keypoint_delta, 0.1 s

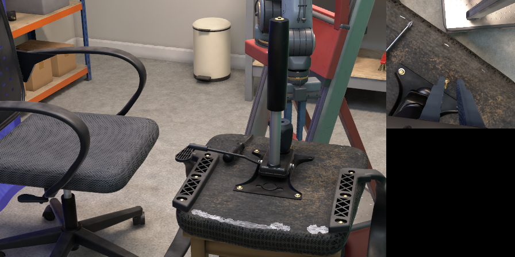R 271 771 1659, 0 100 -1, 99 0 16, 22. Camera 1443, -1 41 91, 100 2 0

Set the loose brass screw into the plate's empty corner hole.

R495513501504500502495500499
